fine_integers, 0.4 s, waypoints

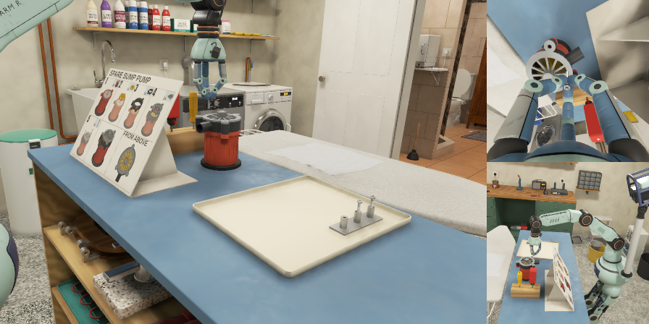R 637 120 217, 1 -1 -100, -58 82 -1, 0, tips 0 -9 146, 6 3 146, -7 5 146. Base. Camera -4 -716 358, 65 69 -31, 74 -67 4
63661,12030,21666,-9495,29904,-213,25,0,-903,14604,591,313,14636,-736,457,14610,0,0,0

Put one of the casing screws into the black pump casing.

63848,16548,19383,-9652,29816,-91,34,0,-335,14314,-93,-92,14237,-35,-43,14207,2,13,0
